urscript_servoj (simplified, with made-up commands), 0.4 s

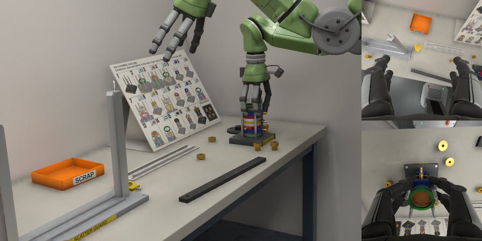R joints -9 -9 45 65 135 126 54, 485 -134 102, 0 0 -100, 0 100 0, 27, tips 18 -22 146, 18 21 146, -18 32 147, -18 -34 146. L joints 21 -35 81 90 134 137 -150, 468 321 348, 47 8 -88, 17 -98 0, 126, tips 18 74 147, 18 -74 147, -18 -74 147, -18 74 147. Torso joints 844. Base. Camera -246 1350 478, 55 -80 -23, -83 -56 -5
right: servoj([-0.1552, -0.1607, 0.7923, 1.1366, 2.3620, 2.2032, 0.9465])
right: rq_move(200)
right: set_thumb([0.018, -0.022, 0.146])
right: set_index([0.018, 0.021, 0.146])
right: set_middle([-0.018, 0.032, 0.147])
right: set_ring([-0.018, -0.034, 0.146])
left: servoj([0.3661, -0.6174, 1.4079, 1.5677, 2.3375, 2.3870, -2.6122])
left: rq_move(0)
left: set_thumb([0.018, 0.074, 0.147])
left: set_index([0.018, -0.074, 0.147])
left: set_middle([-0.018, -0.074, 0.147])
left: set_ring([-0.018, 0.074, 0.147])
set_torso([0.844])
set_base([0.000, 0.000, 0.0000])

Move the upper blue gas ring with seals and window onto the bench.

right: servoj([-0.1554, -0.1800, 0.8478, 1.1435, 2.3167, 2.2757, 0.9007])
right: rq_move(230)
right: set_thumb([0.018, -0.017, 0.145])
right: set_index([0.018, 0.015, 0.144])
right: set_middle([-0.018, 0.020, 0.145])
right: set_ring([-0.018, -0.022, 0.145])
left: servoj([0.3667, -0.6187, 1.4081, 1.5690, 2.3377, 2.3873, -2.6127])
set_base([0.000, 0.000, -0.0003])
